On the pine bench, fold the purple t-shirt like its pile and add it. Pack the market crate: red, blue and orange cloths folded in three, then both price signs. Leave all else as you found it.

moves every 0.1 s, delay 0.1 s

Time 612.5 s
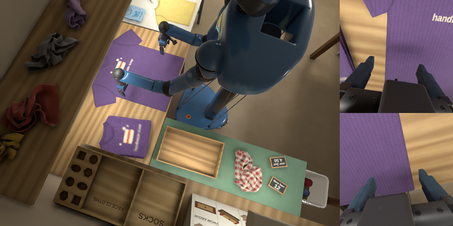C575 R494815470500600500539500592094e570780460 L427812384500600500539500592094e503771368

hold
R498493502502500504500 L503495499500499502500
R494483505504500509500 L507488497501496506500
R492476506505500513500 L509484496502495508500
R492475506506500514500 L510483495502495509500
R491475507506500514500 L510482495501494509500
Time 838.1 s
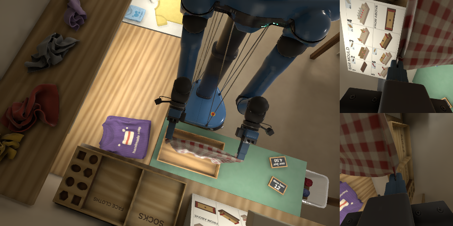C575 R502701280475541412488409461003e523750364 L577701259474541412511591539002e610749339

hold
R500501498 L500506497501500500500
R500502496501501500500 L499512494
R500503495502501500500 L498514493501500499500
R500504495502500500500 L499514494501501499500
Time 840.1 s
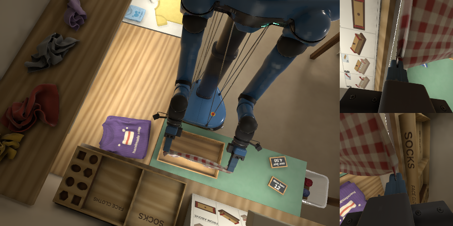C575 R499722267475552418485415450003e523751366 L573728245476552418515585550002e615753342

R498511495501500499500 L498511494501500500500
R500513500503500499500 L499513500503500499500
R501513503503500499500 L501513503503500499500
R501509502 L501509503502500499500
R500503501501501500500
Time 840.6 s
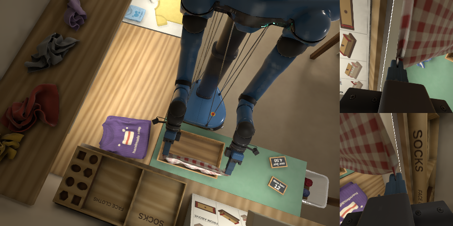C575 R498729265476556420484417447003e523752368 L573734243476555420516583553002e616753343

hold
R500499500500500500500
hold
hold
hold
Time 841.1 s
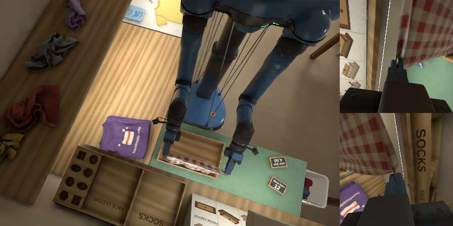C575 R498729265476556421484417447003e524752368 L573735243476556420516583553002e616753343

hold
hold
hold
hold
hold
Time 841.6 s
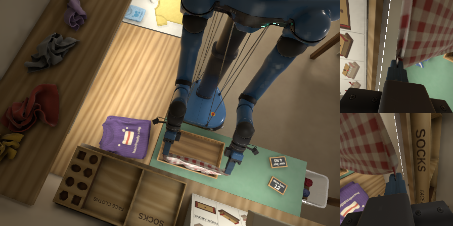C575 R498729265476556421484417447003e524752368 L573735243476556420516583553002e616753343

hold
hold
hold
R502501508501500500500 L502501507501500500500
R504503514 L504503514
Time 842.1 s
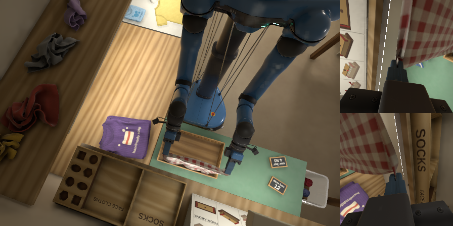C575 R498729266476556421484417446003e524752369 L573735243476556421516583554002e616754344

R504504517501500500500 L505504517501500500500
R504504518501499499500 L505504517502500499500
R504505517 L505505516
R504506515502500500500 L505505515501500500500
R504506514 L505506514502500500500
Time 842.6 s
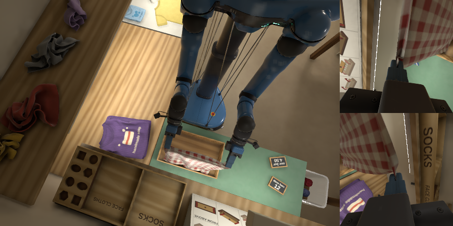C575 R501732275477558422484418445003e525756375 L575737252476558422517582555002e619757350

R504506514501500499500 L504506513
R504507515502500499500 L504507514502500499500
R504506515 L505507515502500499500
R504507515502500500500 L505508514502500499500
R503508514502500499500 L504508514
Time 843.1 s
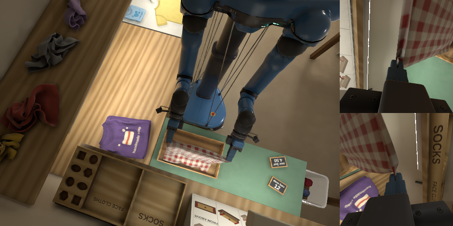C575 R503735283478560423483420442003e527758382 L577741260477561424517580558002e622759356

R503508514502500499500 L504508514502500499500
R504508514502500500500 L504508513
R504509514502500500500 L505509513502499499500
R504509513502500499500 L505509513502499499500
R503510513502500499500 L504510514502500500500
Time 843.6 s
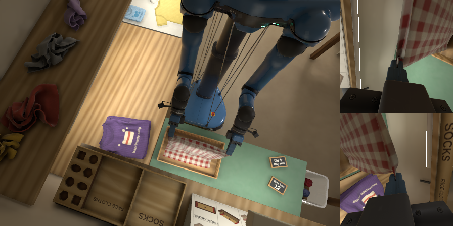C575 R505740290478563425482422439003e528760390 L580746267478563426518578560002e625761363

R503510514 L504511514502500500500
R504510514502501500500 L504510513502500499500
R504511513 L504511513502500499500
R503511512502500499500 L504512512502500499500
R504512512 L504512512502500499500
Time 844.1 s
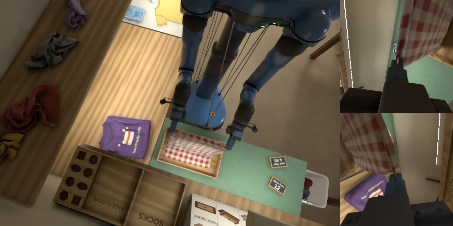C575 R507746297478566428481424437003e530762398 L582752275478566428519575563002e630762370

R504512513502500500500 L504512512
R503512513502500500500 L504512512502500500500
R503512512502500499500 L504513512
R504513512502500499500 L504513512502500499500
R504514511502500500500 L504513512502500499500
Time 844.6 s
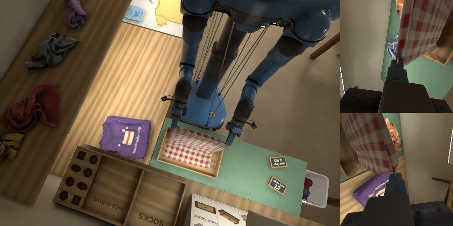C575 R509753304480568430480427435003e532763408 L584759281478568430520573565002e635763378

R503514511502500500500 L504514511502500499500
R503515511 L504515511
R503514510501500499500 L504514510502499499500
R502508507 L503508506
R501502503501500500500 L501502502
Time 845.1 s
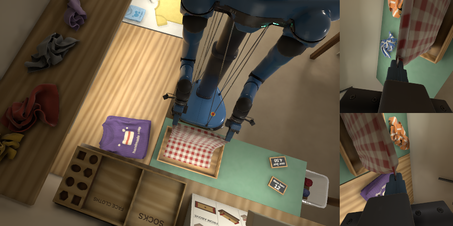C575 R511761310480570432480429433003e533762417 L586766287480571432520571568002e639762384

R500500500
L500500499500500500500
hold
hold
hold
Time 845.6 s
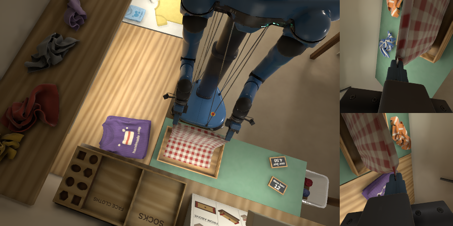C575 R511761310480571432480429432003e533762416 L586766287480571432520571568002e639762384

hold
hold
L500500500
hold
hold
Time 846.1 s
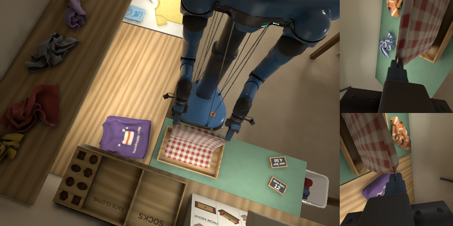C575 R511761310480571432480429432003e533762416 L586766287480571432520571568002e639762384

hold
hold
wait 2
R498504495501500500500 L499504495501500500500
R496509489502500499500 L497509490502500499500
R496510487503500499500 L496510487503500499500
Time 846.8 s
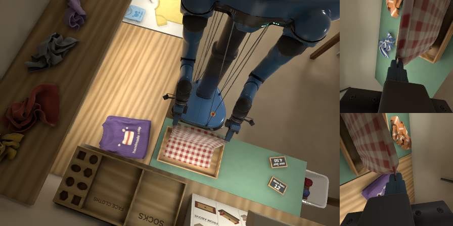C575 R510763308481572433480430431003e533762414 L585768285480572433521570569002e638762382

R496510488 L496510487503500499500
R496510488502500500500 L497510487503500499500
R496510489503500499500 L497509488502500499500
R496509489503500499500 L497509489502500499500
R497509488503501499500 L497510489503500499500
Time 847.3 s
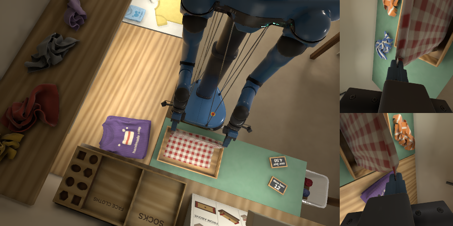C575 R508768301482575437479434428003e531763407 L583774278481575437522566572002e634763376

R497509488 L497509488503500499500
R496509488502500500500 L496509488502500499500
R496509488503500499500 L496509488502500499500
R496510489503500499500 L497510488503500499500
R496510488503500499500 L497510488
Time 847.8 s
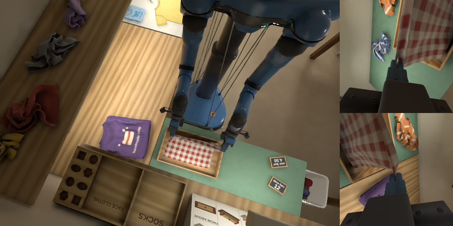C575 R506774294482579441477438425003e530762400 L581779272482579441523562575002e630762370

R496509488 L497509488502500499500
R496509488502500500500 L497509488503500499500
R496509489503500499500 L496510489503499499500
R496509488503500499500 L496510489503499499500
R497509489 L497509488503500499500
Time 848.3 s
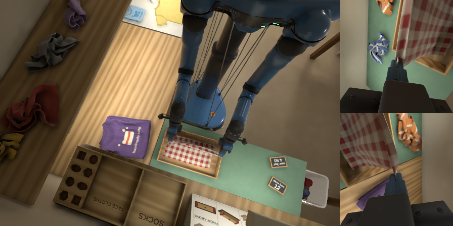C575 R504779287484582445477443422003e528761392 L579785265484582445524557578002e626761363

R497509489502500500500 L497509488
R496509488503500499500 L497509488502500499500
R496509488503500499500 L497509488503500499500
R496509488503500499500 L497510488503500499500
R496509488 L496510489502500499500
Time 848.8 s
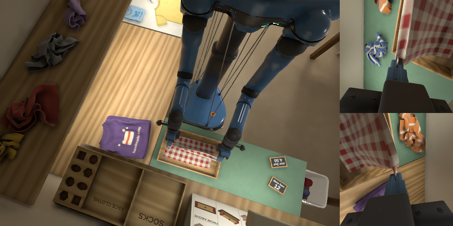C575 R502785280485585449476447419003e527759385 L577791258485585449525553581002e623759356

R496509488502500500500 L496509489502500499500
R497510489503500500500 L497509488503500499500
R497509489503500499500 L497509488503500500500
R496509489 L497509488503500500500
R496509488502500499500 L497509488502500499500
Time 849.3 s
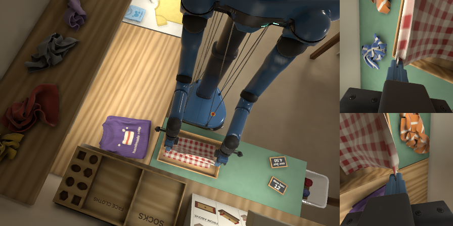C575 R500790274486587453475451417003e525757378 L575796251485587453525549584002e620756349

R496509488503501499500 L496509489502500499500
R496509488503501499500 L496509489503500499500
R496509489502500500500 L497509488503500499500
R496509489502500500500 L497509488502500499500
R497509488503500499500 L497509489502500499500
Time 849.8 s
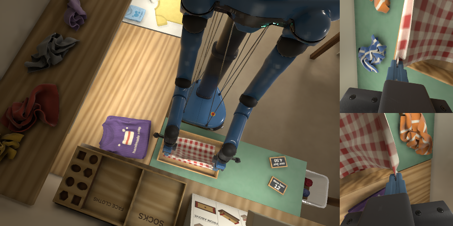C575 R498796267487589457474455414003e523753370 L573801245487589457526545586002e616752341

R497509488503500499500 L497509489503500499500
R496509489502500499500 L497509488503500499500
R496508490502500499500 L497508489502500499500
R498504494 L498505494
hold
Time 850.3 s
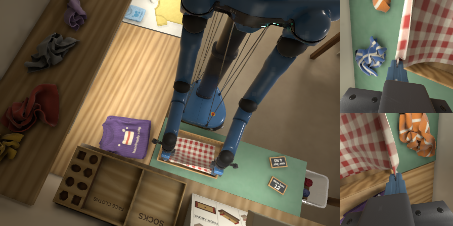C575 R496800261489591461473460413003e521749362 L571806239488591461527541587002e613748334

hold
R500499501 L501499501
hold
hold
hold
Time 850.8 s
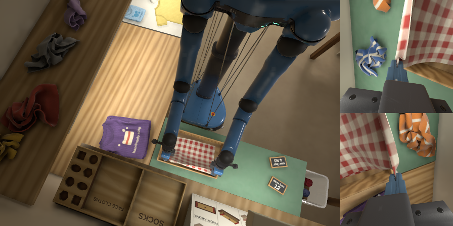C575 R496800262488591461473459413003e521749362 L571806239488591461527541587002e613748334

hold
R502504505502500500500 L502505505502500499500
R504509510504500499500 L503509511504499499500
R504511513505500499500 L504511513505499499500
R503511513504500499500 L504511512505500499500
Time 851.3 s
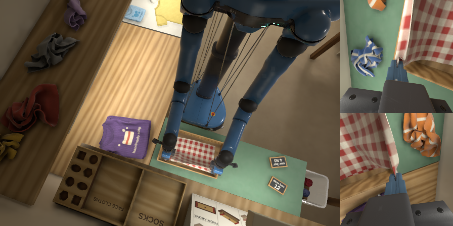C575 R497803265489593465473464411003e521749363 L572809243489593465527536589002e613748334

R504512512504500499500 L504511512504500498500
R504512512505500499500 L504511512504500498500
R504511512505500499500 L504511512505500499500
R504511512504500498500 L504511512505500499500
R503510512504500498500 L504511512505500498500
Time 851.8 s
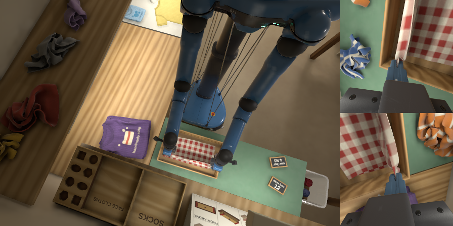C575 R500810271492596473472472408003e522751365 L574816249492596473528528592002e614749336

R503510513505500499500 L504511512505500498500
R503511513505500499500 L504510512504500499500
R504512512504500499500 L504511512504500499500
R504511512504500499500 L504511512505500498500
R504510512505500499500 L504511512505500498500
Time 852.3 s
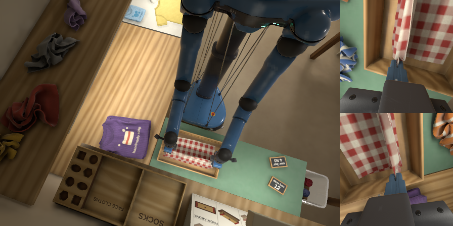C575 R502816278494598481472480406003e523752367 L576822256494598482528519594002e614750337

R503510512505500499500 L504511512504499499500
R503511512504500498500 L504512514504499499500
R503511512504500498500 L504513514504500498500
R503510512504500499500 L504514515505500498500
R504510512504500499500 L505514515505500499500
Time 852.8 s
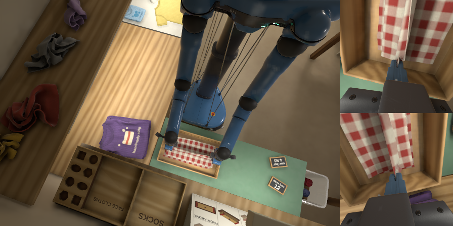C575 R503822284496599489471488405003e523752368 L578829263497599490528511595002e615751338

R504511512505500499500 L505514515504500499500
R504511512505500499500 L505513514504500498500
R503511512504500499500 L504512513504500498500
R503511513504500499500 L503510511504500499500
R503511513504500498500 L503508510505500499500
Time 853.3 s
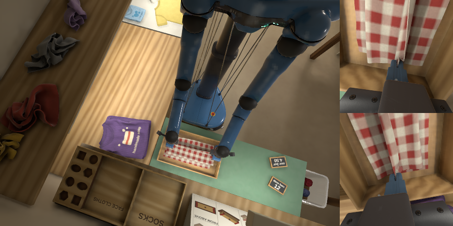C575 R505829291498600497471497404003e523753369 L580836270499600497528503596002e615751339

R504510512504500498500 L503504507505500499500
R503510512504500499500 L502502504504500498500
R503511511504500499500 L501501503504500498500
R503511511504500499500 L500500502504500499500
R503511511504500499500 L500499501504500499500
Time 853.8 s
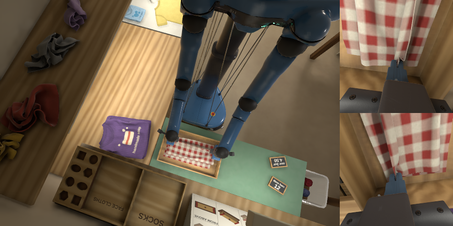C575 R507835297501600505471505404003e523753369 L581838273501600505528495596002e614749336

R504510511504500499500 L501500502504500499500
R502506507
hold
hold
R500499500
hold
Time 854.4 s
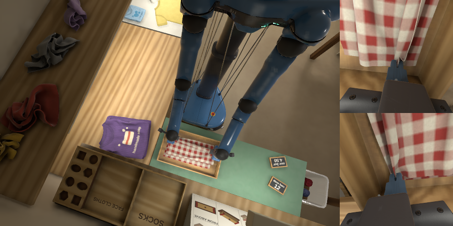C575 R508838300502600508471508405003e523753369 L581838273502600509528491596002e613748334

hold
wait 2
R500500502 L501500503
R500501504 L501501506
R501501506 L501501508499501499500
R501501506499500500500 L501500507
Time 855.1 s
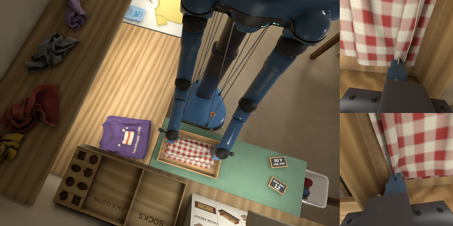C575 R508838302502600508471508405003e523754371 L582838275503600508529492595002e614749336

R500501506 L501501507499500500500
R500501505 L501501507
L501501505
R500501501
hold
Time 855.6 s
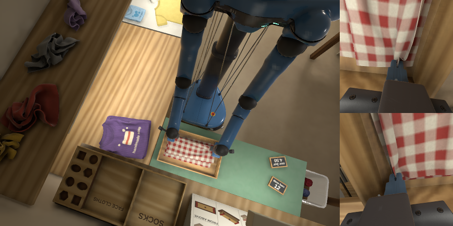C575 R508839303502600507471507405003e524755373 L582839278503600507529493596002e615752340

hold
R500499501500500500518 L500500500500500500519
R500499501
hold
hold
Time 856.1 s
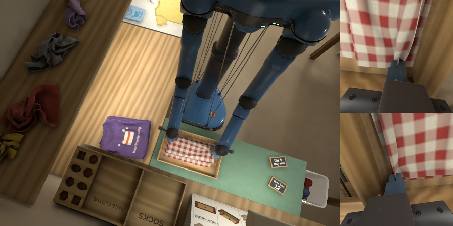C575 R508839304502600507471507405003e524755374 L582839278502600507529493596017e615752340

hold
hold
R500500500
hold
hold
R501492504497500501500 L501492507497500501500
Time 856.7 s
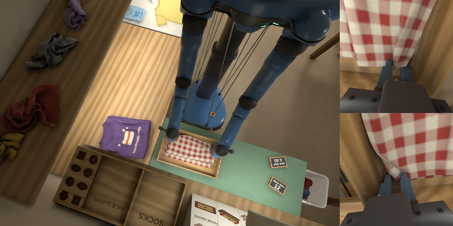C575 R508839304502600507471507405021e524755373 L582839278503600507529493596021e615752340

R502484507495500502503 L503484512495500502503
R502480507494500502500 L504480513494500502500
R501479504494500502508 L503479509494500502508
R499479501494500502500 L502479505494500502500
R498479499494500501506 L501479501494500502514
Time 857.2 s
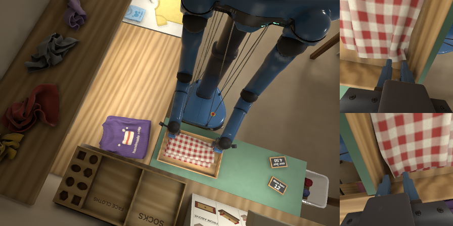C575 R509828306498600496471496404029e527759385 L583828283499600496529504596029e622758354

R498479498495500501500 L501479499495500501500
R499478498495500502506 L502478499495500501505
R499477499495500502500 L502477499495501502500
R498476500495500502505 L503476500495501502506
R498475500494500502500 L503475499494500502500
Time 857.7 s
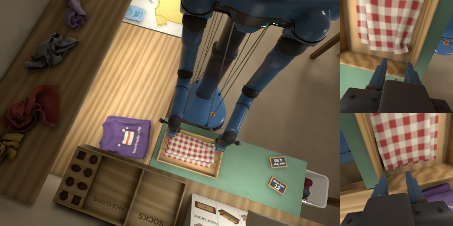C575 R508816305495599486472485405046e528761391 L584816282495599486529515595046e625760360

R498475499494500501506 L504475498494500502506
R498475498495500501500 L504474497495500501500
R498475498495500502500 L504476497495500501500
R499485499 L503485498
hold
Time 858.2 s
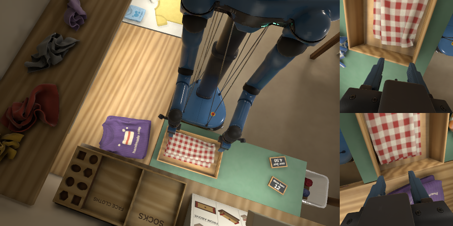C575 R507803305493597477472476407052e529761395 L586803281493597477529524593052e627761364

hold
R500500500
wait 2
B501502500
B505510500
B512521500
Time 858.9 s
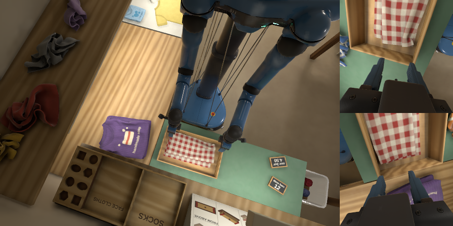C575 R507803304493597477472476407052e530761393 L587803281493597477529524593052e629761362

B518532500
B522541500
B525548500
B528553500
B530555500
